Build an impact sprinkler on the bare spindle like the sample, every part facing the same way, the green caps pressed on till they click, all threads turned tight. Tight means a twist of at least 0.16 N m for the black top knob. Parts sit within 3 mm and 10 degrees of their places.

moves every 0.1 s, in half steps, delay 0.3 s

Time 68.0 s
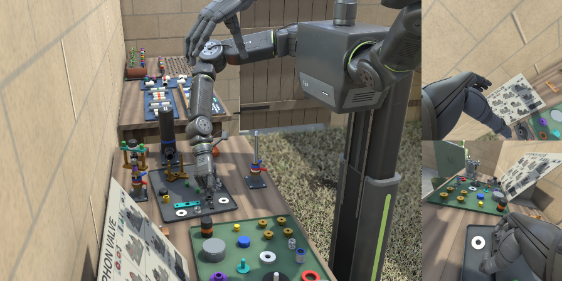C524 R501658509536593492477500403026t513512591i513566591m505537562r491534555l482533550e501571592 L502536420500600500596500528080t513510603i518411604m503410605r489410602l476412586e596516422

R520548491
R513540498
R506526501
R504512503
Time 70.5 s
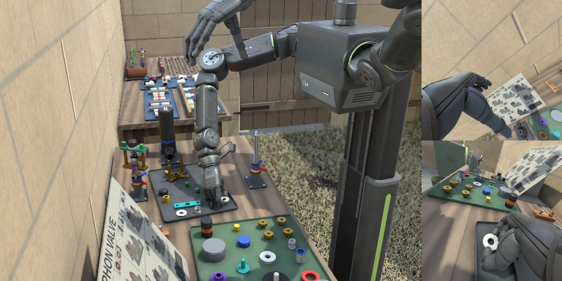C524 R507666506537593492478500403016t514519591i514558591m505537557r492533552l483533547e502578588 L502536420500600500596500528080t513510603i518411604m503410605r489410602l476412586e596516422

R526358525500428500500t499503499i500495498r500501499l500501499
R531346530500420498500t499504499i501494498m500501499r500501498l500501499e494434509
R536342537500416498500i501493497m500501498l500501498e495432503
R548352551500416498500t500505498e499434506
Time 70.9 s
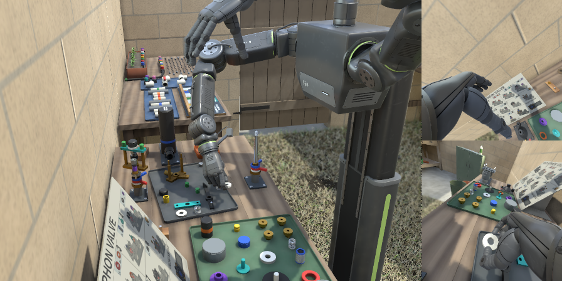C524 R509652508537593500499500400016t514519591i514558592m506537555r492534550l482533545e501570592 L502536420500600500596500528080t513510603i518411604m503410605r489410602l476412586e596516422

R562372565500416498500r500501499e502442513
R575414582500420498500m500500499e503460517
R584454591500426498500e505472521
R582482589500436498500
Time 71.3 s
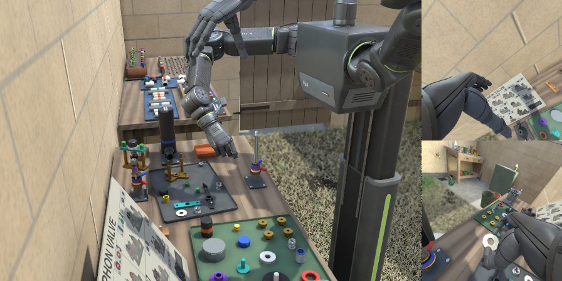C524 R514628514533593516543500409017t514519591i514558591m505538554r492535548l482535544e500559594 L502536420500600500596500528080t513510603i518411604m503410605r489410602l476412586e596516422

R574496580502446498500
R558504565502458498500
R544508548502468498500
R527508531500480498500
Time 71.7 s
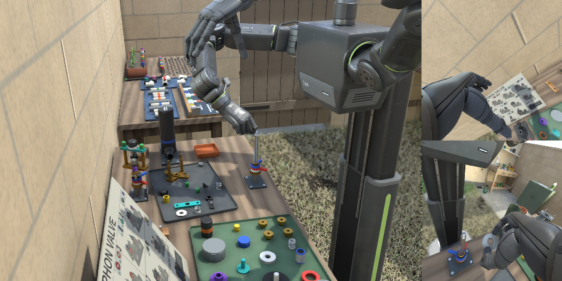C524 R526618527524593527575500434017t514519591i514558591m506538553r492536548l482535543e501553598 L502536420500600500596500528080t513510603i518411604m503410605r489410602l476412586e596516422

Rt499504498i501494498r499500499
R507502507t499502498i501496499
Rt499501498i500497499m500500501r500500501l500500501
Rm500499502
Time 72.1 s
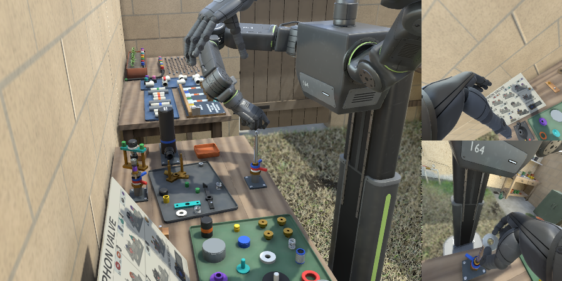C524 R534618536518593532587500451017t514519591i514558591m506538553r492536548l482535543e501553600 L502536420500600500596500528080t513510603i518411604m503410605r489410602l476412586e596516422

Rm500499503r500499502
R502502502l501499501
R502506502502500502500
R501510504
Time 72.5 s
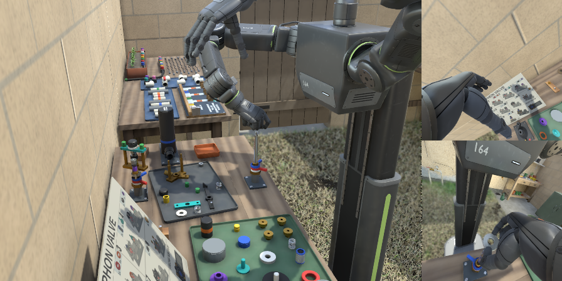C524 R534619536518593533588500452017t514518590i514558592m506537554r492536548l482535544e501554600 L502536420500600500596500528080t513510603i518411604m503410605r489410602l476412586e596516422

R502510502
R502510502
R502512502
R502514502
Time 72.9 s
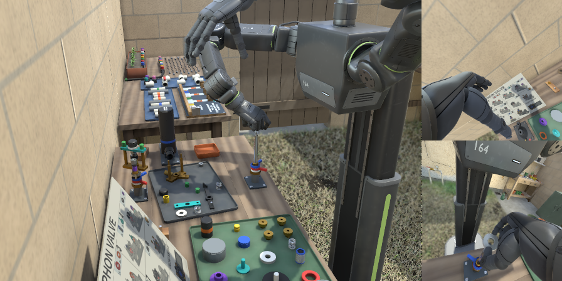C524 R534620537517593533588501453016t514518590i514558592m505537556r491535549l482534545e501554600 L502536420500600500596500528080t513510603i518411604m503410605r489410602l476412586e596516422

R502516502
R502518502
R502520502e499508494
R502524502e498506489
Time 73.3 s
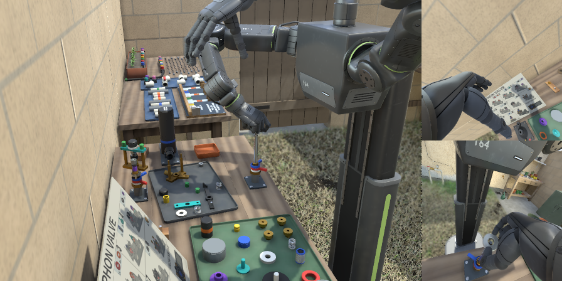C524 R534622537517593534588501452016t514518590i514558592m505537556r491535549l482534545e501555599 L502536420500600500596500528080t513510603i518411604m503410605r489410602l476412586e596516422

R502528502e497512491
R502536502e497520493
R502544502e498524487
R500552502e498530487 Le493504503
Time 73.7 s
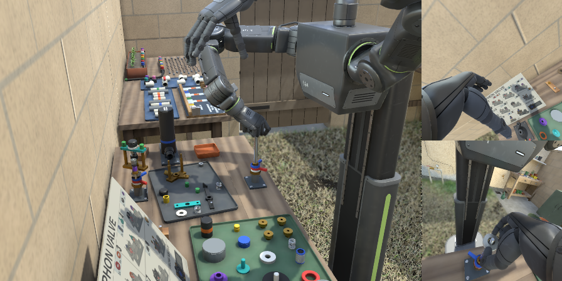C524 R534625537517593533588501452016t514518590i514558592m505537556r491535549l482534545e501556599 L502536420500600500596500528080t513510603i518411604m503410605r489410602l476412586e596516422

R501560504
R503564505
R501564504t500501500i501496499
R502556502t501502500i501495498
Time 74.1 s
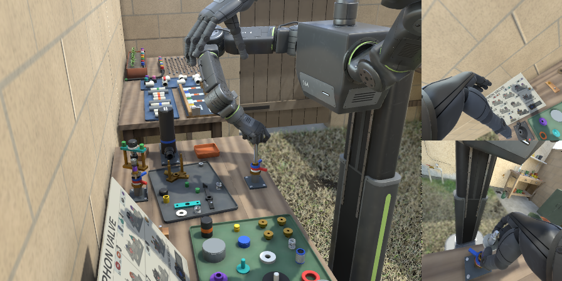C524 R534632536517593534588501452016t514518590i514558592m505537556r491535549l482534545e500560597 L502536420500600500596500528080t513510603i518411604m503410605r489410602l476412586e596516422

R502550502t501503500i501494498m500501499r500501499l500501499
R501542504t501504499m500501498
R501534504i501493497r500501498e501518492
R501524504t500505498m500500498l500501499e501510494
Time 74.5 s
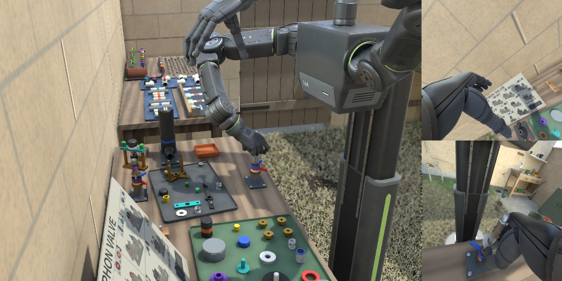C524 R534642537517593534588501452016t513519590i514558592m505537556r491535549l482534545e500566595 L502536420500600500596500528080t513510603i518411604m503410605r489410602l476412586e596516422

R501514504i501492497
hold
hold
R501502504
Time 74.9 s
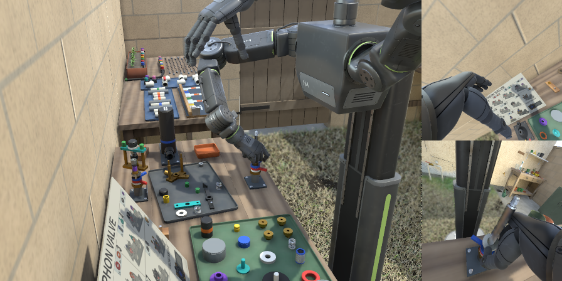C524 R534648537517593534588501452016t514519591i514558591m505538554r491536548l482535544e501570594 L502536420500600500596500528080t513510603i518411604m503410605r489410602l476412586e596516422

hold
hold
hold
Rt500504498i501494498
